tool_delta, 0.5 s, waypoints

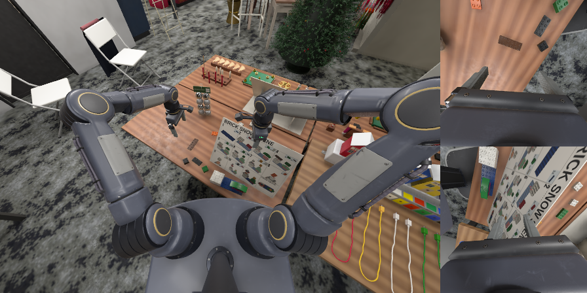R 155 550 371, 0 100 0, 4 0 100, 42. L -225 640 527, 0 100 -1, -24 -1 -97, 110. Base. Head 0 58. Camera 835, 0 85 53, 100 0 0

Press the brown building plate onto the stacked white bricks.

R464570473499501485500 L520492541500500500500 B500500500 E500499
